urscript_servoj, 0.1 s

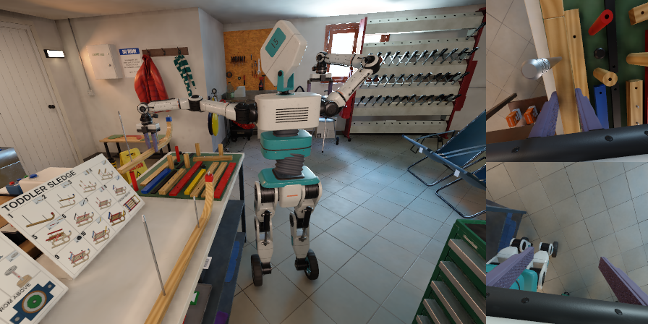R joints -2 131 33 110 -41 97 -143, 320 -300 367, 0 0 -100, 0 -100 0, 128. L joints 105 53 90 45 -104 -88 -114, 194 801 141, 1 0 -100, -28 -96 0, 32. Torso joints 387. Base. Camera -1157 346 602, 91 -7 -40, -10 -99 -4
servoj([-0.0394, 2.2911, 0.5741, 1.9228, -0.7174, 1.6962, -2.4980]) # right
rq_move(0) # right
servoj([1.8346, 0.9284, 1.5656, 0.7862, -1.8179, -1.5403, -1.9907]) # left
rq_move(192) # left
set_torso([0.387])
set_base([0.000, 0.000, 0.0000])

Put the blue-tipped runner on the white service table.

servoj([-0.0378, 2.2878, 0.5730, 1.9233, -0.7181, 1.6971, -2.4987]) # right
servoj([1.9557, 0.8213, 1.4437, 1.0369, -1.8693, -1.5739, -2.1450]) # left
rq_move(254) # left
set_base([0.000, 0.000, 0.0001])
